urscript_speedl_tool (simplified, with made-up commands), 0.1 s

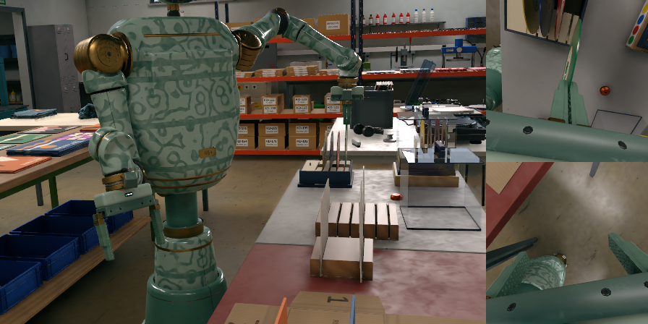R -237 393 1062, 20 96 -22, -74 0 -67, 110. L 356 274 1917, -2 100 -1, 97 2 -22, 1. Base. Camera 524, -1 21 98, 100 4 0

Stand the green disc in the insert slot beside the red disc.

right: speedl(in_tool([0.000, 0.000, 0.000, 0.00, 0.00, 0.00]), a=5)
right: rq_move(0)
left: speedl(in_tool([0.230, -0.016, -0.007, 0.00, 0.00, 0.00]), a=5)
left: rq_move(255)
set_base([0.000, 0.000, 0.00])
